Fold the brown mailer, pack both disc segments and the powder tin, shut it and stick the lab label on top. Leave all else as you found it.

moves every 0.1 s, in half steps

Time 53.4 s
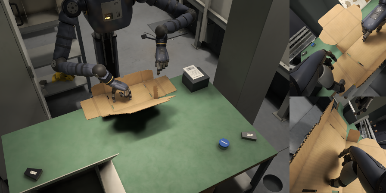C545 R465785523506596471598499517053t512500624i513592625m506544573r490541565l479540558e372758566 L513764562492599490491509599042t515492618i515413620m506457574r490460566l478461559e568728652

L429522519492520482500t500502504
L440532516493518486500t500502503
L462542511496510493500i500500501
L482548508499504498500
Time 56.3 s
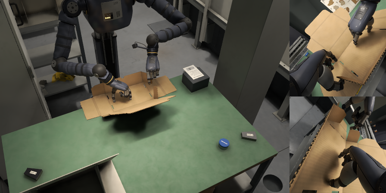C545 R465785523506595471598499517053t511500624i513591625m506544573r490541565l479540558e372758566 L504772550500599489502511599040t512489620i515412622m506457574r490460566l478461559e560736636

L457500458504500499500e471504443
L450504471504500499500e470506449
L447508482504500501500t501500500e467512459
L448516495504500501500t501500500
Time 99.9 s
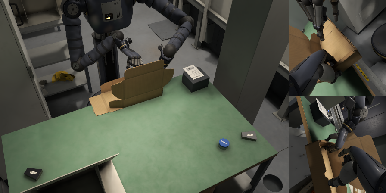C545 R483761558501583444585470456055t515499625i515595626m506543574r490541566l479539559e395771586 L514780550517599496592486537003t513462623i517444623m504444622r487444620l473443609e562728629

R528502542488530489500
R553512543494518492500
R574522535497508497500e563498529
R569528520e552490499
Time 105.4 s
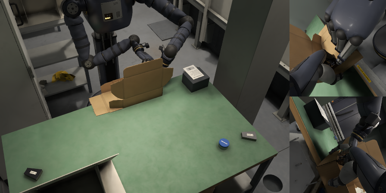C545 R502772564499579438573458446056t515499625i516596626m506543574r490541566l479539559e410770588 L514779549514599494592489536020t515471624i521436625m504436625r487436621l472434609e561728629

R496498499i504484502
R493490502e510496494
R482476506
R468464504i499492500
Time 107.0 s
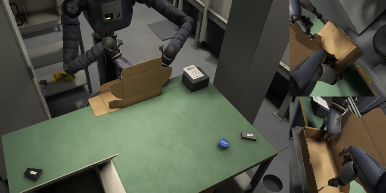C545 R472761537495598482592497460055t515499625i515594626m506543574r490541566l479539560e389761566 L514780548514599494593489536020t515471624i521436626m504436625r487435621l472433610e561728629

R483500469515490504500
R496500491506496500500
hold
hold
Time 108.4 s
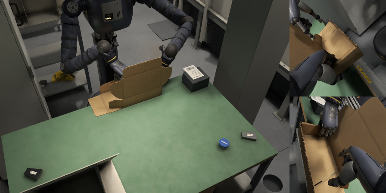C545 R465761532496599490591500458052t515501625i515592626m506543574r490541566l479539559e385759564 L514779549512599494592491537028t515474624i521432626m504432625r487431621l472429610e562728630

R410498456515524489500t500504500i500497500m500501500r500499500l500499500 L491478502496498509500t500524500i500477500m500479500r500481501l499480500
R410498456517524490500t501517500i501484500m500500498r500500498l500500498 L489464501496496509500t500523500i500477500m500477500r500477500l500481498
R410496456515524489500t500497499i500504498m500500501r500500501l500500501 L493452502496496507500l501488497
R411496459515524491500t500504500i500496500m500499500 L496446501497498505500r500490499l501493497e510478501
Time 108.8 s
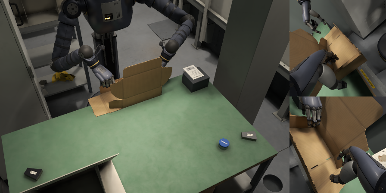C545 R445760523504600502581498442038t516510625i516583625m506543573r490540565l479539559e369759568 L512770549506599491592498539078t515499625i521406626m504407626r487407622l473408608e563727632

R411498459517524492500t500491499i499508496m500500501 L486452497496494501500e507478496
R417500460515522491500t499496497m500500501 L478464490492488498500
R449500474507514496500t500506500i500495500m500500499r500500499l500500499 L473480485489484495500
Rt500498499i500502499m500500501r500500501l500500501 L473490483489484493500
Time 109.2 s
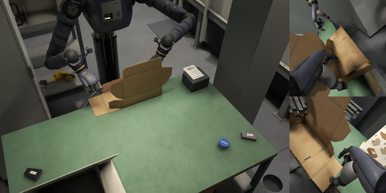C545 R431760517510599510573499432040t515509624i515584624m506543573r490540565l479539559e360757572 L507763546509598485588499548080t515501624i521406626m504406625r487405621l473408608e564724631

Rt499498498 L475496485489484493500
Rr500500501l500500501 L477498486489484493500
R500500502500500500500t497499498 L475498485487482493500
L473498485487482493500
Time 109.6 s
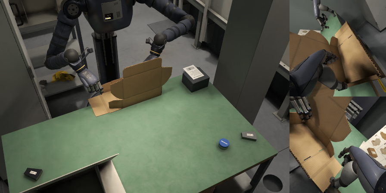C545 R431760517509599510573500432045t513506621i515588622m506543575r490540566l478539560e360757572 L502763543517596479580499559080t515501624i521406626m504406625r487405621l473408608e562726628

L473510485489484493500
L479526486493486496500
L490544491
L499558498501498502500
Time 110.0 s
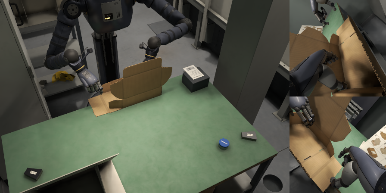C545 R431760517509599510573500432045t512506621i515588622m506543575r490540566l478539560e360757572 L498768540521595476575500566080t515501624i521406626m504406625r487405621l473408608e559730626

Rt501499500 L500568500503500503500
L500570500503500503500
L500552500503500503500
Rt501500500 L500532500
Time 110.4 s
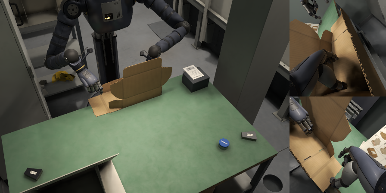C545 R431760517509599510573500432046t513505621i515588622m506543575r490540566l478539560e360757572 L498782540519596479575500566080t515501624i521406626m504406625r487405621l473408608e556736628

Rt501500500 L500522500
L500520500
L503512497
R500500498 L506510493502500500500
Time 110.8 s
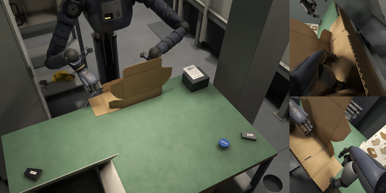C545 R431760517509599509573499432045t514506621i515588622m506543575r490540566l478539560e360757572 L498785540517596478576501566080t515501624i520406626m504406625r487405621l473408608e556737629

L507510487i501499500
L510512486
L508520492
L505530497
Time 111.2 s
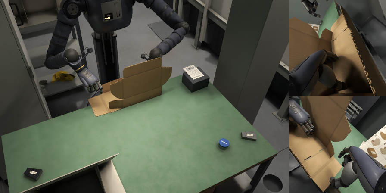C545 R431760517509599509573499432045t514506621i515588622m506543575r490540566l478539560e360757572 L499785538516596478576502565080t514501624i521405626m504406625r487405621l474408608e555737628

Lt501500500i500499499l498496498
L507530498
hold
L509530498t503498500l500497499
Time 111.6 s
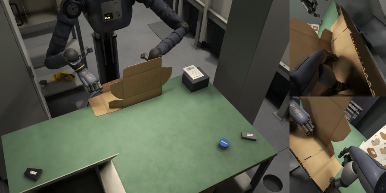C545 R431760517510599509573499432045t514506621i515588622m506543575r490540566l478539560e360757572 L498785538517596477576502565082t513503624i520406625m504406625r487405621l473408608e555737628

hold
Lt503498501i501498501l499496498
R504504493 Lt504498501
R505504489 Lt504497501
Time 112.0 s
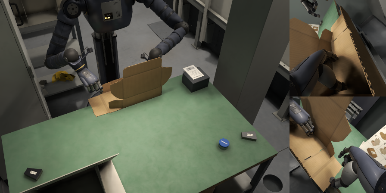C545 R431760517510599509573499432045t514506621i515588622m506543575r490540566l478539560e360757572 L498785538516596477576502565081t514502624i521406625m504406625r487405621l473406608e555737628

Li502497500
Lt504497501l499497499
hold
R501504494 Lt504497501
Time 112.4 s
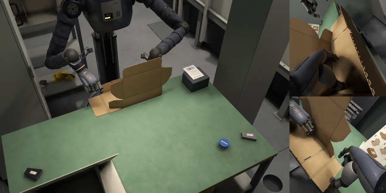C545 R431760517510599509573499432045t514506621i515588622m506543575r490540566l478539560e360757572 L498785538517596477576502565081t514501624i521406625m504406625r487405621l474405607e555737628

R502506492502502499500t501499502i500501502 Lt505497501l498497499
R504510478506514493500e514510503 Li501497500
R505518464511526488500t501499502e523516506 Lt505497500
R513532458514528487500e529520509
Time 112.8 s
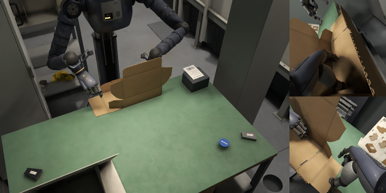C545 R432762513517598513564499423048t515504623i515589624m506543575r490540566l478539560e363759573 L498785538517596477576502565081t514501624i521405626m504406625r487405621l473404607e555737628

R525546459512528486500 Lt504498500i501499500
R540562465510522486500 Lt502493501i500503500m500502500l499500500
R553570472507514487500 Lt501490501i500505500m500503500
R556552490504508493500 Lt501492501i500504501m500502500
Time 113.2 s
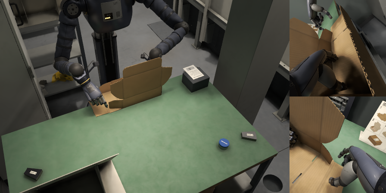C545 R442775507529594517552499415048t515504624i515589624m506543575r490540566l478539560e371764576 L498785538517596477576502565080t513502624i520406625m504408625r487405621l473404607e555737628

R551524509 Lt502493501i500502501
R530506528491498510500 Lt502495501m500499500
R507504543482494520500 Lt502496501i501501500
R502504548479494524500 Lt502497501m500498500
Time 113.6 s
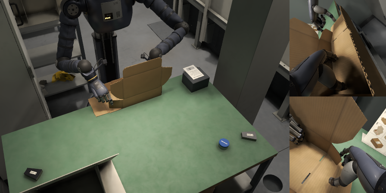C545 R446776515520598509554497416048t515504624i515589624m506543575r490540566l478539560e373766579 L498785538517596477576502565080t513502624i520406625m504407625r487405621l473404607e555737628

R510504550478494523500
R523506547478494521500 L511530499
R532506543478492515500 L511530499t502497500i501500500
R538508537483492504500
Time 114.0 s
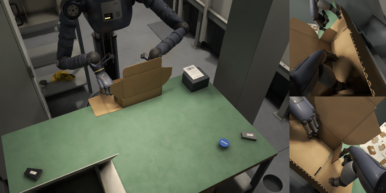C545 R450776526507599492559489420048t515504624i515590624m506543575r490540566l478539560e372768584 L498785538517596477576502565081t513502624i520406625m504406625r487405621l473404607e555737628

R544508528487494495500 Lt502498500
R549510517487498493500
R554510506488498491500
R555510494488498491500
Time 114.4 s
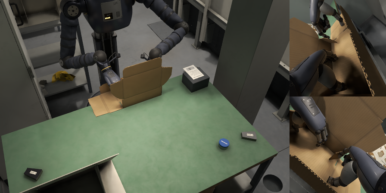C545 R461778529513597482559478423047t515504624i515589624m506543575r490540566l478539560e376771590 L498785538517596477576502565081t513502624i520406625m504406625r487405621l473404607e555737628

R552510482489500493500 Li501500501
R546508473493500494500i500500501
R541508467
R525506475
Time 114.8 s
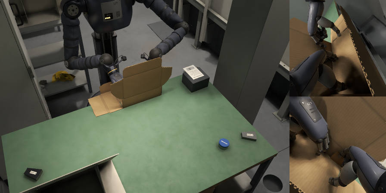C545 R471779524517596478558472424046t515504624i515587625m506543575r490540566l478539560e384772589 L498785538517596477576502565081t513501624i520406625m504406625r487405621l473404607e555737628

Ri501501500
R502504492
R498504493i501505499
R481498501503500503500
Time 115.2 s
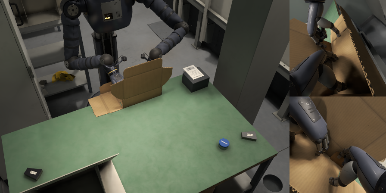C545 R470778524517596478559472424047t515504624i516588625m506543575r490540566l478539560e384772588 L498785538517596477576502565081t513501624i520406625m504406625r487405621l473404607e555737628

R460492510509500506500i500505499 L507530498
R449490514511500507500
R447484513511500507500
R448466503512502509500i499501500
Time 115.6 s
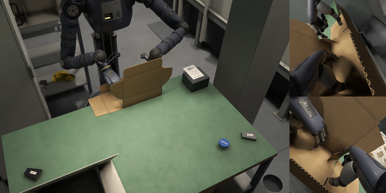C545 R458774528512598485559481422048t515504624i516591624m506543575r490540566l478539560e377771588 L498785538517596477576502565081t513502624i520406625m504406625r487405621l473404607e555737628

R450450495512500509500t500501499i499498500
R452452502509488506500t498501499i499498499
R451464514505476505500t500501498i500497498
R452480525501470502500t500502501i500496501m500500499r500500499l501500499
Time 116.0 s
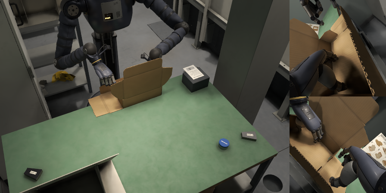C545 R447764531509599490569486429045t515506622i515588623m506543575r490540566l478539560e370767582 L498785538516596477576502565081t513502624i520406625m504406625r487405621l473404607e555737628

R460490527500472500500t502508501i501491501m500500497r500500497l501500498
R478498515500482498500t498500499i500500499m500500499r499500500l501500500
Rm500500501r500500501
Rl500500501
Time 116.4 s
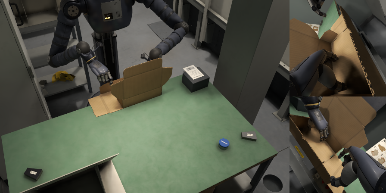C545 R442763535511599490576485437042t514508622i515586623m506543573r490540566l479539559e360764585 L498785538516596477576503565081t513502624i520406625m504406625r487405621l473404607e555737628

hold
hold
hold
hold
R501504494
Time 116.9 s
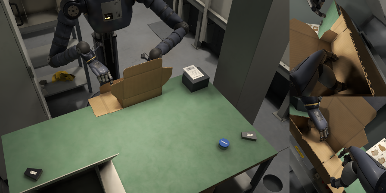C545 R443763535511599491576485437045t513506621i515588622m506543574r490540566l479539560e360764585 L498785538516596477576503565081t513502624i520406625m504406625r487405621l473404607e555737628

hold
R501504494t501500500
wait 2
R500520498
R501534502
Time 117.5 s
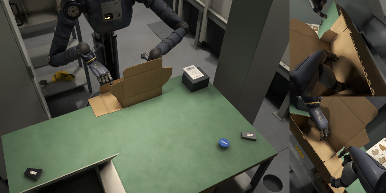C545 R442766535511599491576486437045t514506621i515588622m506543574r490540566l479539560e360764586 L498785538516596477576502565081t513502624i520406625m504406625r487405621l473404607e555737628

R501540504
R501540504
R501540504
R502538500
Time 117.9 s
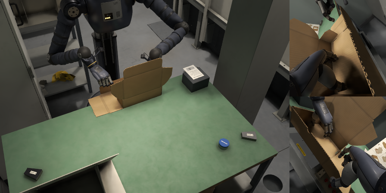C545 R442774537511599491576486437045t514506621i515588622m506543574r490540566l479539560e357765592 L498785538516596477576502565081t513502624i520406625m504406625r487405621l473404607e555737628

R505522479
R510506453
R520500445501498502500
R529500450t499500500
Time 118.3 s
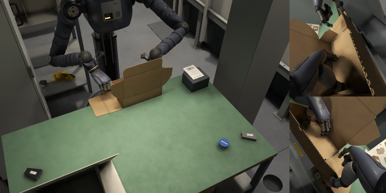C545 R445775529510599491577486437045t514505621i515588622m506543574r490540566l479539560e360765588 L498785538516596477576503565081t513502624i520406625m504406625r487405621l473404607e555737628

R538500456501500502500
R542500463503502503500t498501500
R548500473503500503500
R553502480501500502500t498501499
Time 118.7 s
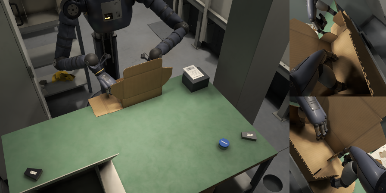C545 R454775523508599493577489437046t513505622i515588622m506543574r490540566l479539560e370765579 L498785538516596477576503565081t513502624i520406625m504406625r487405621l473404607e555737628

R555502494501500502500
R554502506501500502500
R549504517503500503500
R544506528t501501500
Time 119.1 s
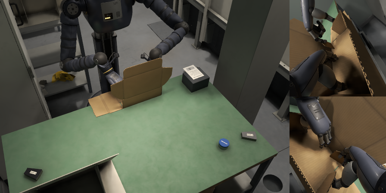C545 R465775526506600494577492437045t511506621i515588622m506543574r490540566l479539560e380766577 L498785538516596477576503565081t513502624i520406625m504406625r487405621l473404607e555737628

R534506536503500503500t502501500e531512516
R524508541t502501500
R515508545503500503500t501502500
R507508543t500502500
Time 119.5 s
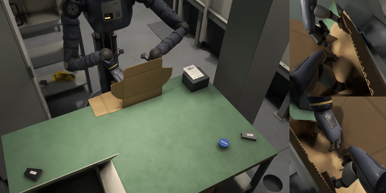C545 R469776535505600496577494437043t511507621i515588622m506543574r490540566l479539560e385769580 L498785538516596477576503565081t513502624i520406625m504406625r487405621l473404607e555737628

R504506526
Rt500500499
hold
R500504494t502498500
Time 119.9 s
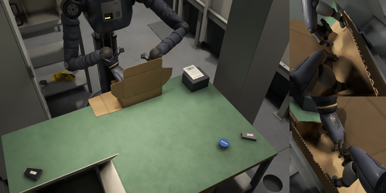C545 R469776539505600496577494437039t508512619i515588622m506543574r490540566l479539560e385770582 L498785538516596477576503565081t513502624i520406625m504406625r487405621l473404607e555737628

R493498471t502497500
R485492447498502500500
R478484434497502497500
R471476435497500495500
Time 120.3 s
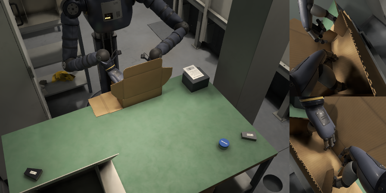C545 R465773529506600495577492437042t510509620i515588622m506543574r490540566l479539560e383768578 L498785538516596477576502565081t513502624i520406625m504406625r487405621l473404607e555737628

R460456446497502495500t504497501
R446446461497506497500t505496503i500502503
R433460470495516495500t503495504
R424484476494526490500t502496504i500503503
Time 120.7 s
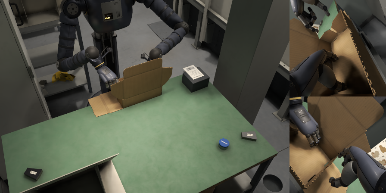C545 R454763522509599491572487432047t514505622i515590624m506543574r490540566l479539560e376764575 L498785538516596477576503565081t513502624i520406625m504406625r487405621l473404607e555737628

R421500480493530488500t502496502
R423504480490532489500t502496501i500503501
R423506480492532490500t500497500i500502500
R424506481492532490500t499496500i500503500
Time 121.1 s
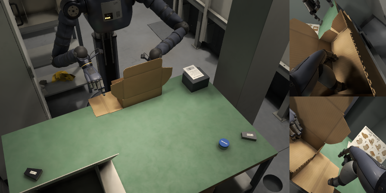C545 R437763519515597482553477418053t516500625i515593626m506543574r490540566l479539560e364766587 L498785538516596477576503565081t513502624i520406625m504406625r487405621l473404607e555737628

R424506481490532489500
R429506480492530490500e482508563
R458506485497518495500
R489504493
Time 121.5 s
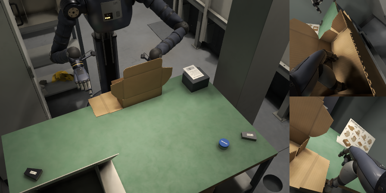C545 R422763516518595473533469411057t515497625i515595626m506543574r490540566l479539560e359768599 L498785538516596477576503565081t513502624i520406625m504406625r487405621l473404607e555737628

hold
R503504495500500500500
hold
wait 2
Rt500499500i501502500m500500504r500500501
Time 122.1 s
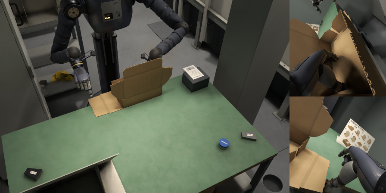C545 R422763516518595473533468411057t515497625i515595626m506543574r490540566l479539560e359768599 L498785538516596477576503565081t513502624i520406625m504406625r487405621l473404607e555737628

Rt500496500i503505500m499502520r500498512l500499504
Rt500493499i505508499m498522541r498509538l501500525
Rt500492499i505508499m498555545r496544553l497523546
Rm499554529r497561542l491557540
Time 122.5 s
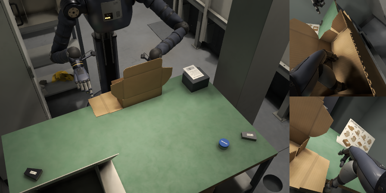C545 R422763516518595473533468411078t515491624i519603625m504564617r488549605l480539587e359768599 L498785538516596477576503565081t513502624i520406625m504406625r487405621l473404607e555737628

Rm500540509r499552517l492558519
Rm500518500r501529500l496542497
Rr501513498l501516494
R505502495t500509502i500496501m500496500r500499499l501489503
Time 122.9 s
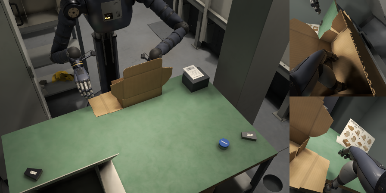C545 R422763516518595473533468411096t515488623i521605625m504604626r487602622l471599605e359768599 L498785538516596477576503565081t513502624i520406625m504406625r487405621l473404607e555737628

R519500497499498498500t500516502i500488501m500489500r500489500l501493503
R535498499497496497500t500515501m500489499l500496502
R543494501497496495500t500511500i501493499m500489500r500489500l500496501
R545494501495494495500t500508499i501493499m500488500r500489500l500493502
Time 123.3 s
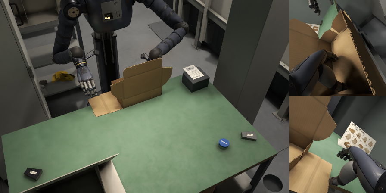C545 R428762517521594471535466413073t515505625i521592626m504593625r488592622l472592608e363769598 L498785538516596477576503565081t513502624i520406625m504406625r487405621l473404607e555737628

R543496501495494495500t500504499i500491499m500494500
R543496501497496495500t500504500i500496500m500495500r500496500
R543494501497496495500t500501500m500499500r500498500l500499500
R543494501495494495500t500509500i500497500m500496500
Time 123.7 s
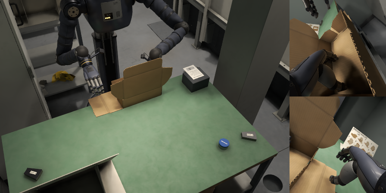C545 R438760518525592469537461415061t515510624i521586625m504585625r488584622l472586610e368771598 L498785538516596477576503565081t513502624i520406625m504406625r487405621l473404607e555737628

R543496501495494495500t500501500i500497500m500498500
R541496500497494495500t501510500i500494500m500497500
R542496490497496495500t500497500i500499500m499500500
R539498477497496497500m499500500
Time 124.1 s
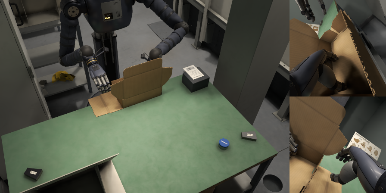C545 R447758518530589467538457418051t515516624i521581625m504582625r488583622l472586609e374772596 L498785538517596477576503565081t513502624i520406625m504406625r487405621l473404607e555737628

R530502462499498498500i500502500m500501500
R521504450500502498500
R519506449500506500500
R520508454500510500500
